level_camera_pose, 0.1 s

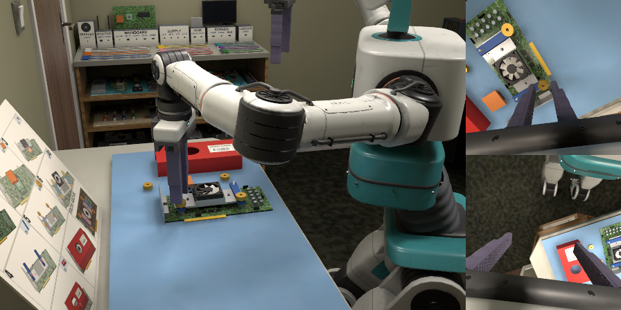R 124 267 1227, 0 100 0, -26 0 -97, 128. L -109 470 850, 0 100 1, -17 1 -98, 32. Base. Camera 1393, 0 41 91, 100 0 0
R531567557500600500474500403128 L473618462500600501483501402032 B500500500

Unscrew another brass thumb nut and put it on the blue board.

L473618462500600500482500402032
